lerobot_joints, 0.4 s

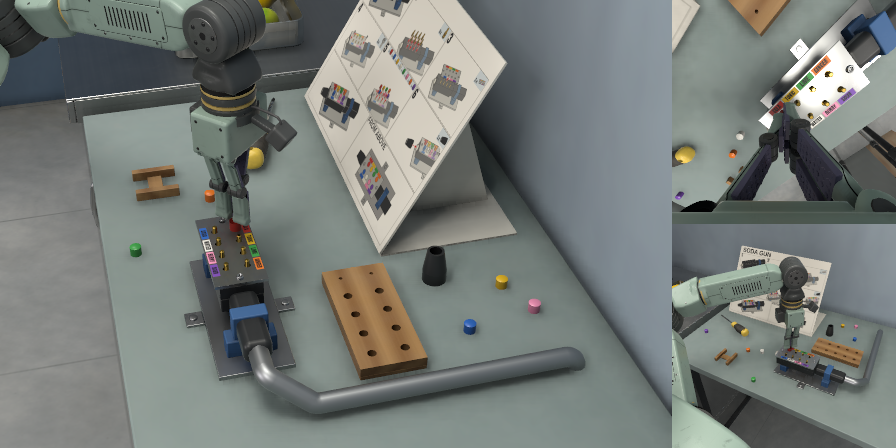R joints -59 114 73 104 62 99 -7, 668 7 104, 0 0 -100, -69 -72 0, 0. Torso joints 581. Camera 521 -1103 905, 19 78 -60, 97 -24 0
{"j1.pos": -59.0, "j2.pos": 113.9, "j3.pos": 72.9, "j4.pos": 104.0, "j5.pos": 62.2, "j6.pos": 99.4, "j7.pos": -7.0, "grip.pos": 0, "t1.pos": 581.5}

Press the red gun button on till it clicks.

{"j1.pos": -58.9, "j2.pos": 112.9, "j3.pos": 74.4, "j4.pos": 105.2, "j5.pos": 63.4, "j6.pos": 98.0, "j7.pos": -7.4, "grip.pos": 0, "t1.pos": 581.4}
